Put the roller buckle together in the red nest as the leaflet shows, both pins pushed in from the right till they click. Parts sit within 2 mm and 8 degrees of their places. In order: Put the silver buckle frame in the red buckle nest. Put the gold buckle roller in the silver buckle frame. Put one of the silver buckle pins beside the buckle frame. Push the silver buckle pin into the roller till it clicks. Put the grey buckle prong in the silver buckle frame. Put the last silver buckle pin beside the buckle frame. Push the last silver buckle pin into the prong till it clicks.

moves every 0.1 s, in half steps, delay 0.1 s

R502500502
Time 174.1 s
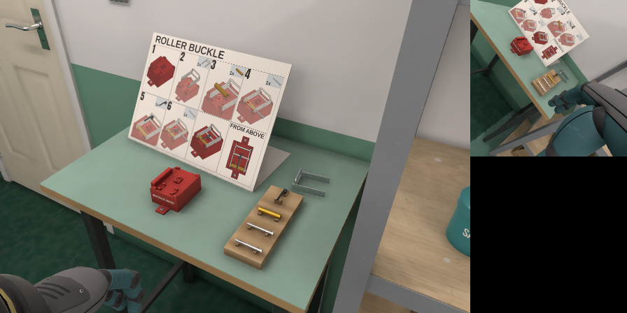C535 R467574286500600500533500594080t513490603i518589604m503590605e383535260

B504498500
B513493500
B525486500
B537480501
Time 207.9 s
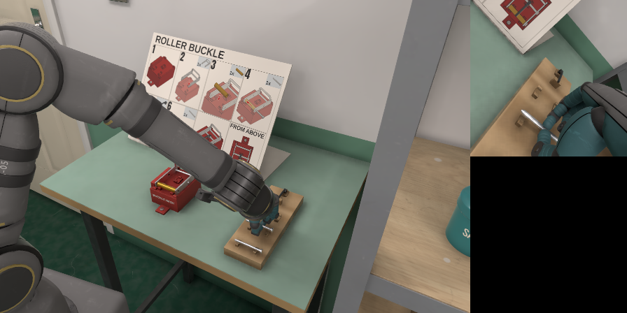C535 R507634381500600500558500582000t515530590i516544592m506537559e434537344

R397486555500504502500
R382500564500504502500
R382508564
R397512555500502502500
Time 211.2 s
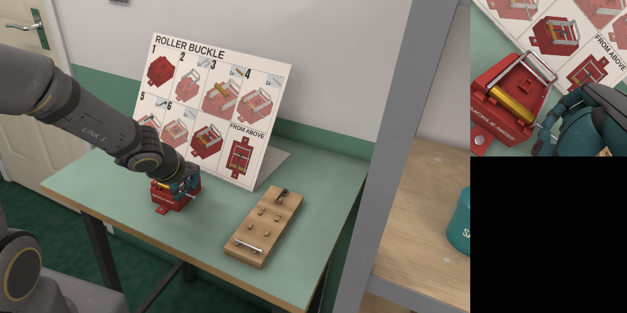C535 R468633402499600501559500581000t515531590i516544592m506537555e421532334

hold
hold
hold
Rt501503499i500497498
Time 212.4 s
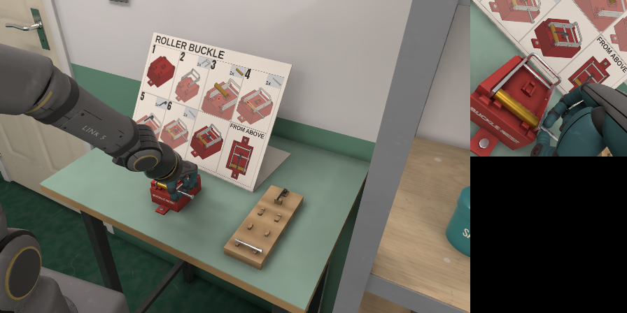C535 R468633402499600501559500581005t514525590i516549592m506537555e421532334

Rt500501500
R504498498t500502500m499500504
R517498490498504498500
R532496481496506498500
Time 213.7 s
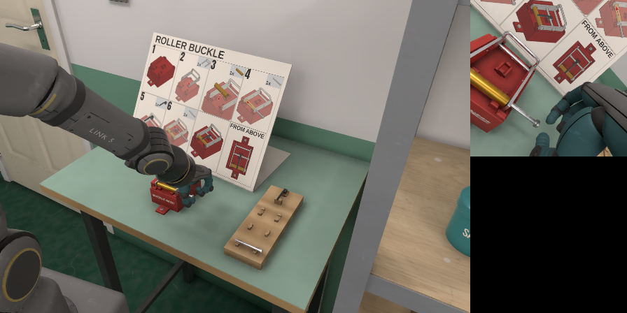C535 R475633397501600499563500578006t514526590i515553591m505536562e422532333

R502502500
hold
hold
hold
hold
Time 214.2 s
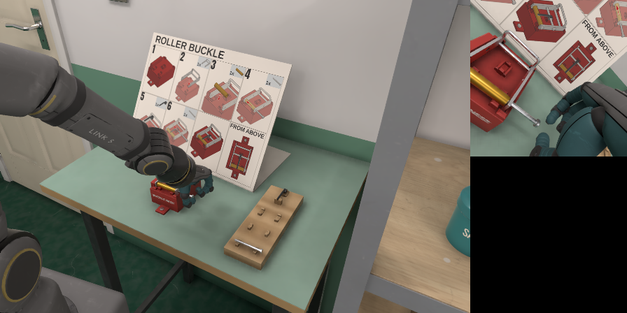C535 R475633397501600499563500578006t514526590i515553591m505536562e422532334

R502500498t500502500i500497500
Rt500504500i500495500
R500500498
R498500500t500503500i500495500
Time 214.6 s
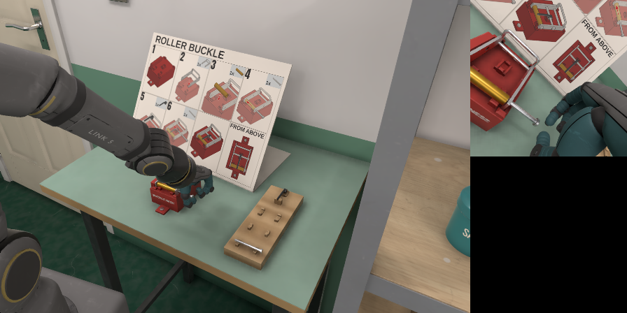C535 R475633397500600499563500578001t514529590i515549592m505536562e422532333

R498500502t500502500i500495500
R498500504t500502500i500495500
R495500506t500503500i500495500
R493500505t500504500i500497499
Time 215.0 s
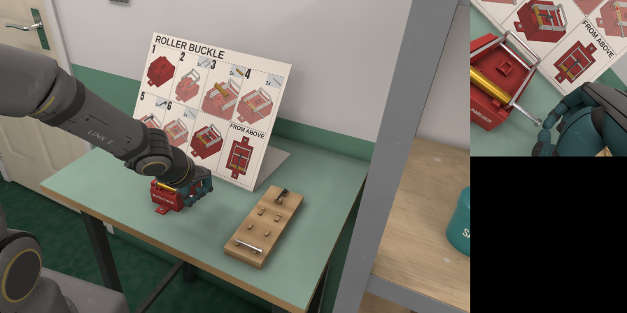C535 R475633397500600500562500578000t514531591i516544592m505536562e422532333

R489500507t500504500
R485500509502500502500t500504500
R483500510t501501499i501497499
R481500512500500500500t501503497i501494497m500500498
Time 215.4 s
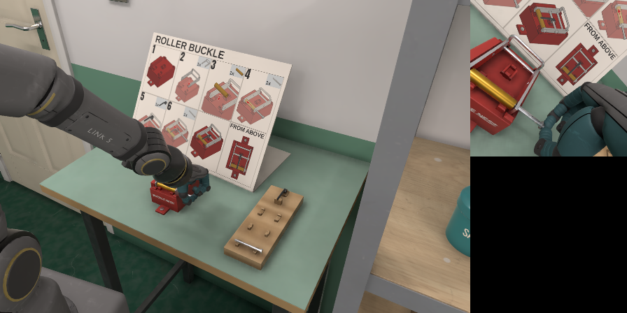C535 R473633398500600500563500578000t514534591i516544592m505536562e422532333

R479500512t502506496i502491495m500500497e496500498
R481500512498500500500t502508495i502491494
R479500514t502508495i502491494m500500497
R479498514
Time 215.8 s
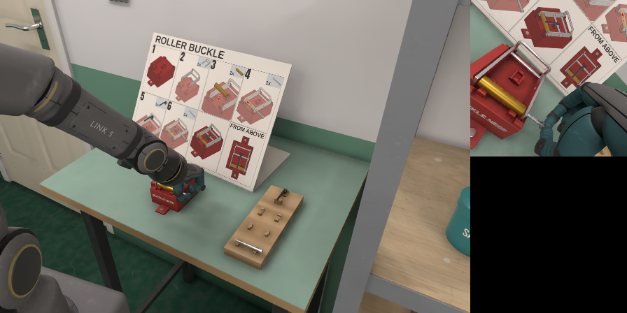C535 R470633400499600500562500578000t514534590i516542591m505536559e421532333

R479500514t502508496m500500497
R479500514
R481500514m500500497
R483498512
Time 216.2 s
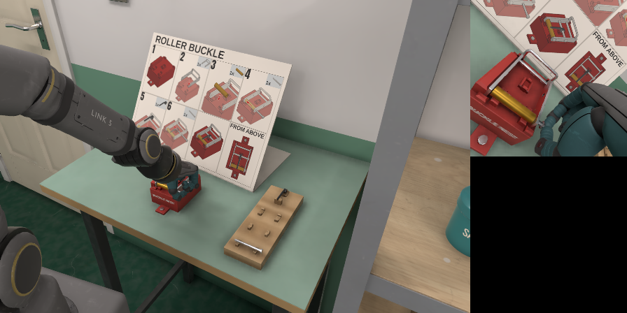C535 R467633401499600500562501578000t514535590i516542592m505536556e421532332

R487498511m500500498
R489498509m500501498
R491500507
R493500505
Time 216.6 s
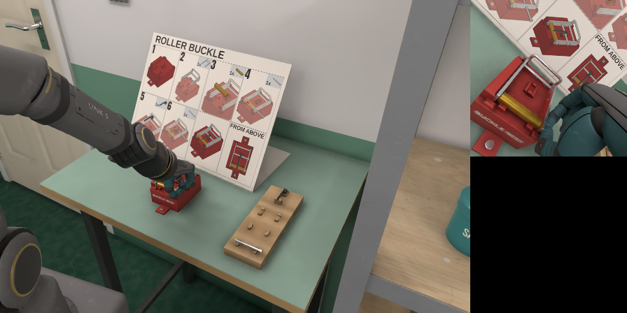C535 R466633402500600500563500578000t514535590i516543592m505537553e421532332

R500500502
R508500499
R519498494
R529496487
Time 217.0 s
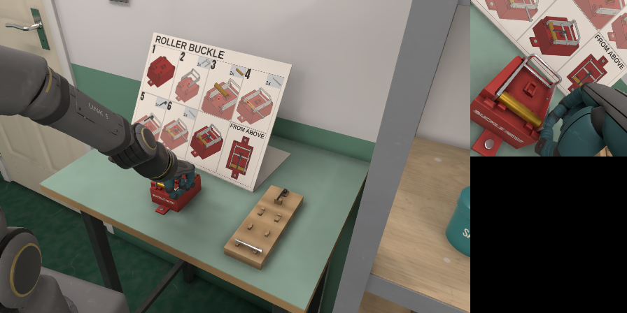C535 R467633401500600500563500578000t514535590i516542591m505537553e421532332

R538494481t502507496i502492495
R540492480t502508495i502491494e504502496
R536492481e504496502
R531490487
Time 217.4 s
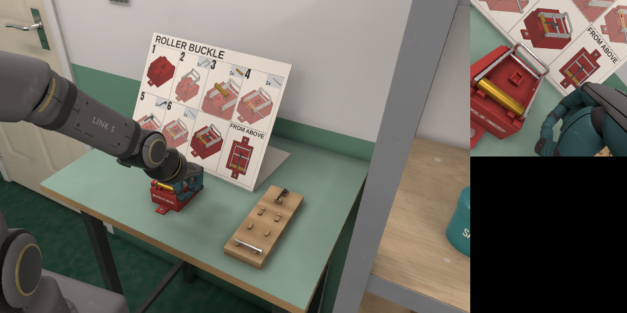C535 R473632398499600500562501578000t514535590i516542591m505537553e422533331

R521496490
hold
Rt502507496i502493495m500501499
Rt501501499i501498498m500501498
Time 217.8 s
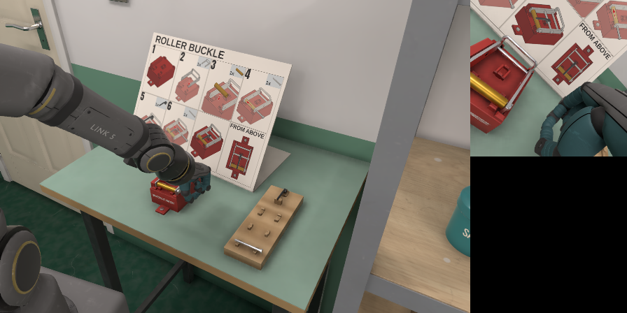C535 R475631397500600500562500578000t514535590i516542591m505538553e422532331

Rt501500500i501499499m500500501
Rm500499503
R506500503500504500500t501500500i500500499
R520498504500516500500t500497500i499504500m500499504
R534494505502530500500t500493501i499509501m500500505
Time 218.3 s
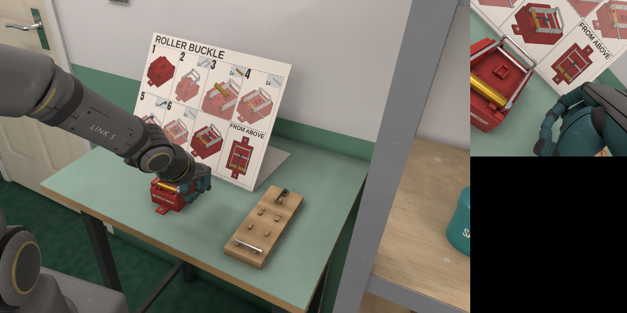C535 R476631397500600500563500577000t515533590i517543591m505537555e422532332

R547490508502542500500t500492501i499511501m500500505e497504530
R555486511502550500500t500494500i499508500m500500505e494506540
R569484512502562498500i499503500e491510557
R581482513502572498500e485518579
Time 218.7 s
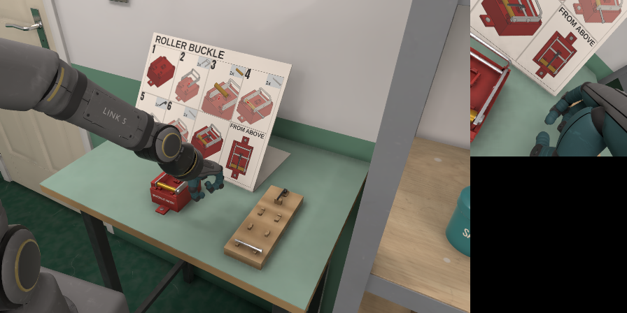C535 R483629398499600501580500560007t514526590i515554592m505537561e421533338

R589480516504578498500
R591480516504582498500
R591480516504582498500
R591480516504582498500
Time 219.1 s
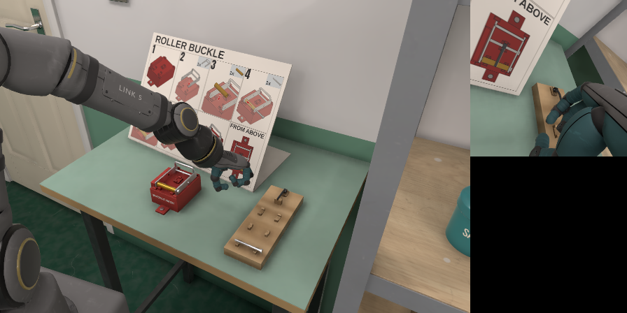C535 R497626400500600502598499519007t514525590i515554592m505537562e420538354

R589480516502582496500
R589482516502582496500
R583488516502578496500
R575498515502570498500
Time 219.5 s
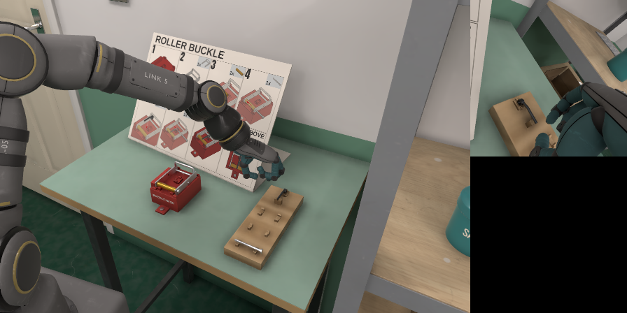C535 R513623403503600503596498472007t514525590i515554592m505537562e424549370

R553518511502550498500
R530534507
R512534503
hold
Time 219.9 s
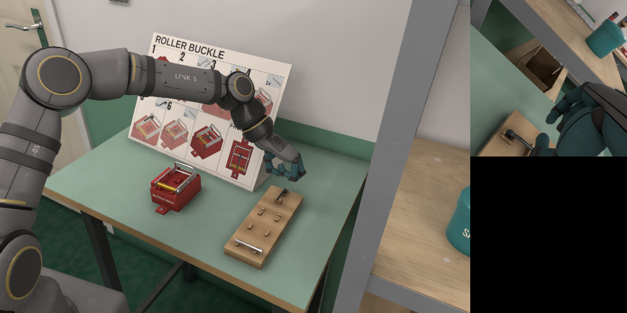C535 R521626405504600503584498447007t514525590i515554592m505537562e431558377

hold
R500500500500500500500
hold
hold
R500514500500502500500
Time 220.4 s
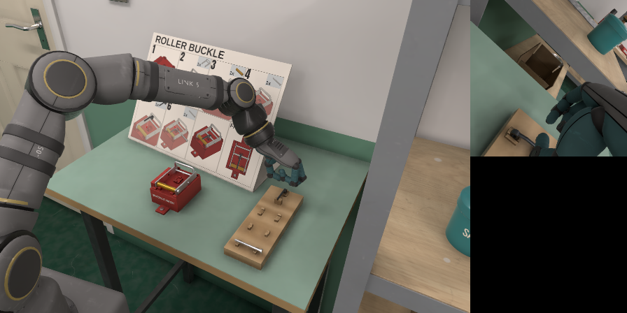C535 R521627405505600503584498446007t514525590i515554592m505537562e431559377

R498528500
R498536498
R498536498498502498500
R500530498
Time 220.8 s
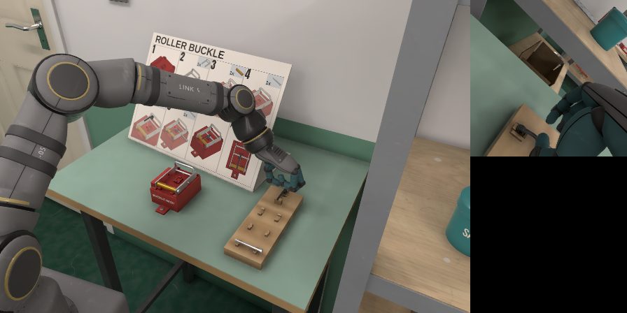C535 R521632405505600503584498445007t514525590i515554592m505537562e431561379

R500526500
hold
R500508500
hold
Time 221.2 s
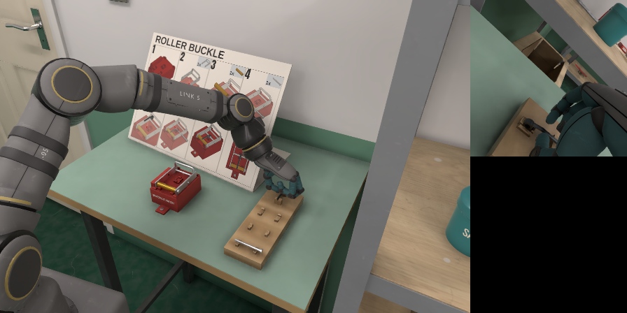C535 R521636405506600503583497445007t514525590i515554592m505537562e431562380

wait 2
Rt500502501i500497500
Rt500505501i500495500
Rt500504500i500494500
Ri501494500
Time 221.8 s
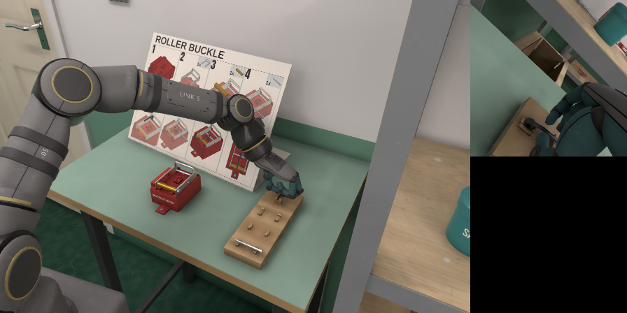C535 R521636405506600503583497445003t515528591i515551592m505537562e431562380

Rt500502500i501494500
Rt500502500i501494499
Rt500503500
Rt500500499i500499499
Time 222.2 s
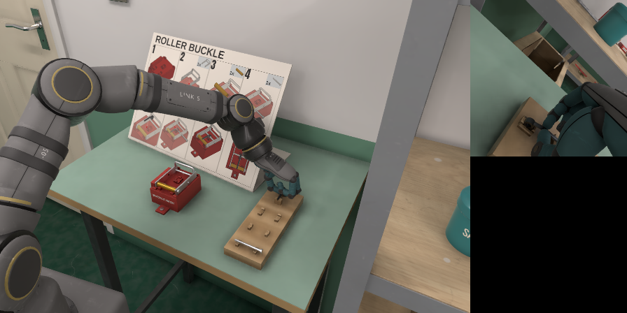C535 R521636405506600503583497445000t515530591i516544592m505537562e431562380

Rt500502498i500497498m500500499
Rt501503498m500500497
R500498500t501504498i501496498
R500486500m500500497
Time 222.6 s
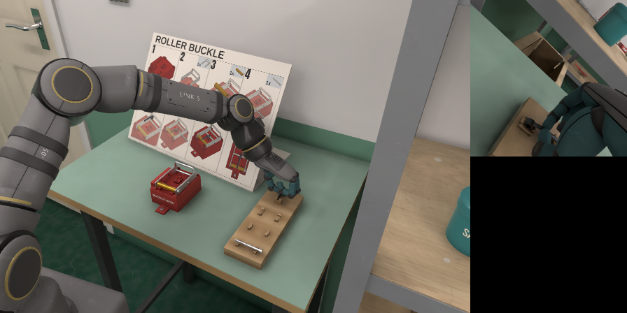C535 R521636405506600503583497445000t515530590i516543591m505537560e431562380

R500470500m500500497
R498446502
R490428501m500500497
R455430504504498500500
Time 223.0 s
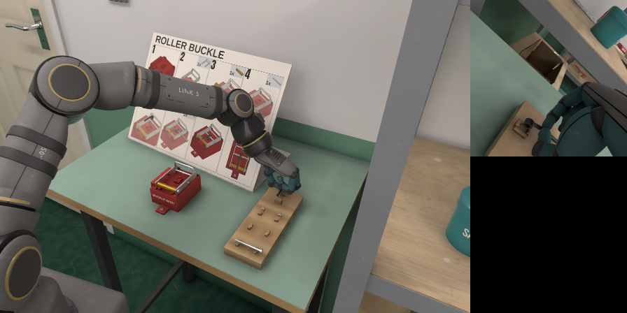C535 R520629405506600503583497445000t515531590i516543591m505537557e430559378

R415442506506498501500
R377466511508498501500
R358484513508498499500
R350496512508498499500
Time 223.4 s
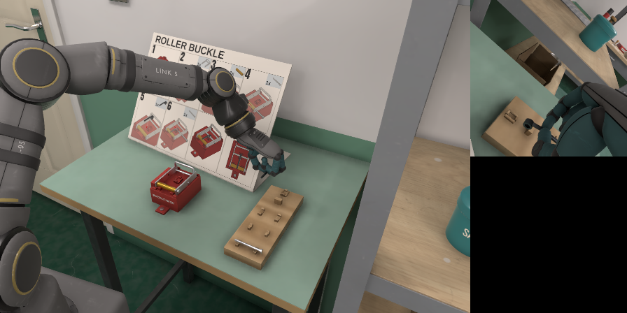C535 R506621406506600507584498446000t515531590i516543591m505537555e417550371

R348500512506498499500
R348500512508498501500
R350502512508498501500
R360510511506498501500
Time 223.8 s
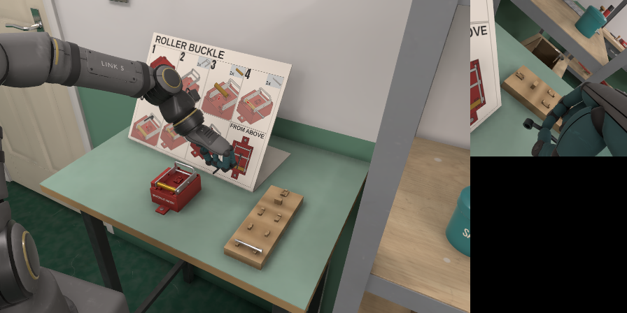C535 R481621409507599512585500447000t515531590i516543591m505537555e403543361

R380520511506498501500
R419532507
R457538504
R486532501
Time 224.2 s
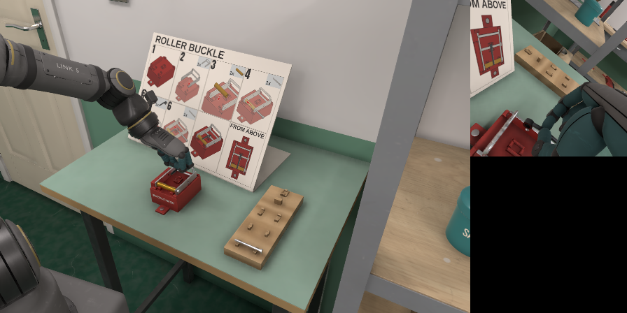C535 R462625410507599515585502448000t515531590i516543591m505537555e396543357

hold
hold
hold
hold
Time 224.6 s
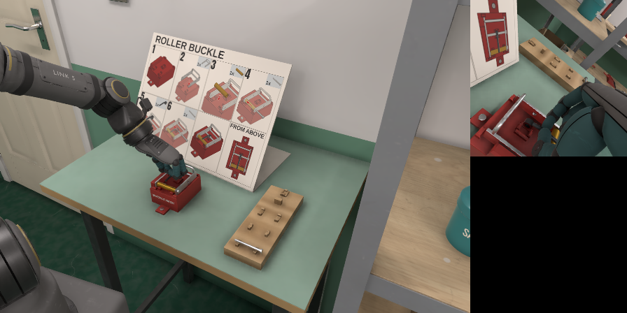C535 R461628411507599515585502448000t515531590i516543591m505537555e396543358

R500504498
R500508496
R500512496
R500512498
R500512500
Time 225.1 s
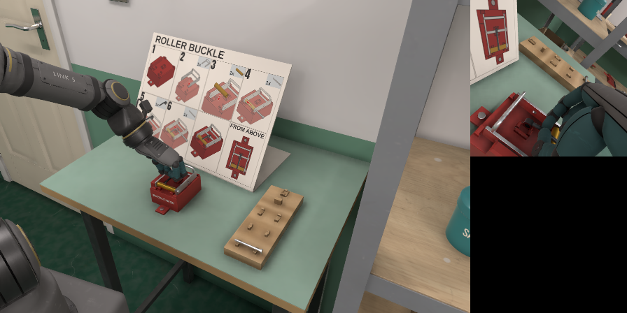C535 R461629410507599515585502448000t515531590i516543591m505537555e396544358

R500510500
hold
R502504500
hold
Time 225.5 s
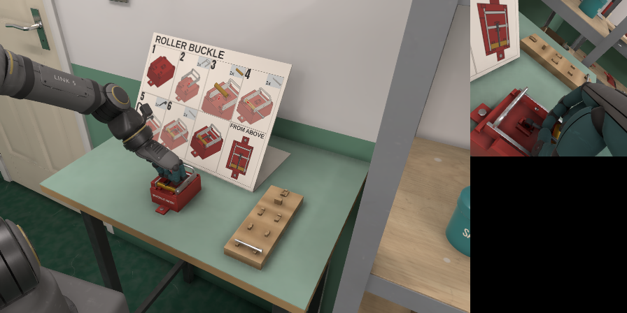C535 R461631410507599515585502448000t515531590i516543591m505537555e395544359

R502500500
hold
hold
hold
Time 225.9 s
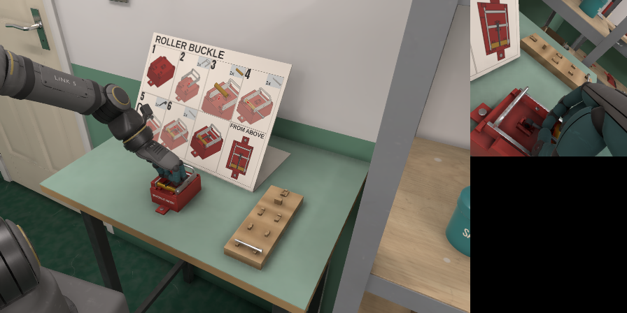C535 R461631410507599515585502448000t515531590i516543591m505537555e395544359

Rt500503499m500500499
Rt500501500i500499500
Rt500499500i500501500m500500501
Rt500498500m500500501
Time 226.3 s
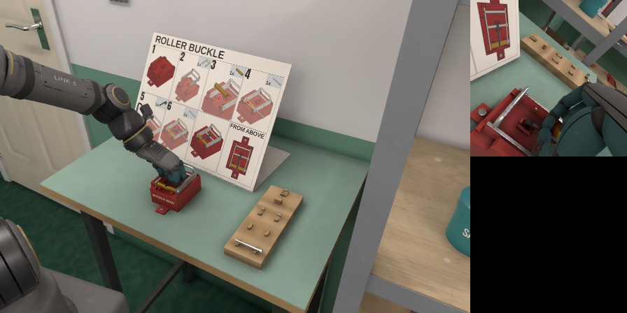C535 R461631410507599515585502448000t515531590i516543592m505537555e395544359

Rt500497500i500502500
Rt500497500i500503500
Rt500494500i499509500m500500502
Rt500496500m500500504
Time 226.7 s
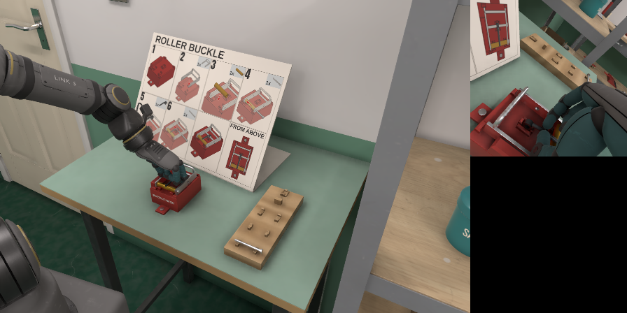C535 R461631410507599515585502448002t515527590i516547591m505537556e395544359

Rt500499500i499508500m500500505
Ri499505500m500500504
Ri499504500m500500503
Ri499502501
